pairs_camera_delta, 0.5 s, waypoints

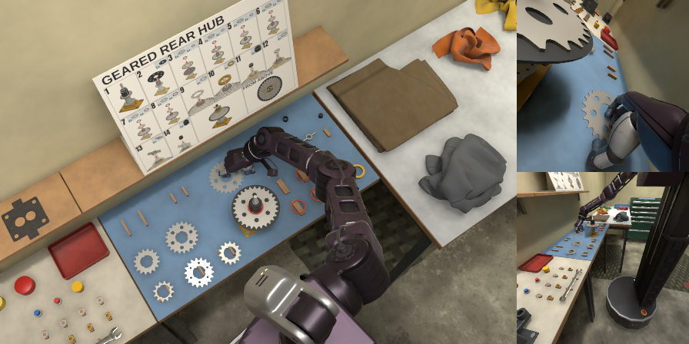R -60 10 1587, 0 40 92, -99 14 -6, 25, tips 13 13 91, 14 65 91, 5 37 63, -8 34 56, -18 33 50. Base. Camera 2256, -1 -40 -92

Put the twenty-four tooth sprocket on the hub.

position x=+1 y=+1 z=+2 rotation rx=+0.1 ry=+0.1 rz=-0.1 grip=-11 thumb thumb_x=+1 thumb_y=+8 thumb_z=-1 index index_x=+1 index_y=-6 index_z=-1 middle middle_x=-1 middle_y=+0 middle_z=+0 ring ring_x=+0 ring_y=-1 ring_z=-1 little little_x=+1 little_y=+0 little_z=-1 | base forward=+0 left=+0 turn_left=+0.0
